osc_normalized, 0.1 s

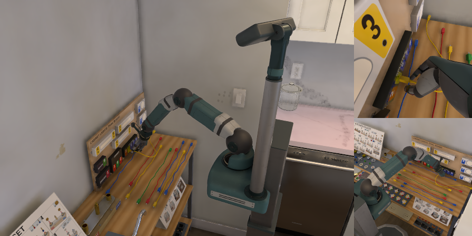R 725 -163 894, 48 49 -73, -1 -83 -56, 10, tips 15 29 124, 16 64 125, 7 44 73. Camera -151 1131 1940, 36 -81 -47, -91 -41 0

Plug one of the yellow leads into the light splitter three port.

[-0.008, -0.011, 0.012, 0.000, 0.000, 0.000, 0.79, 0.000, 0.000, 0.000, 0.000, 0.000, 0.000, 0.000, -0.007, -0.001]
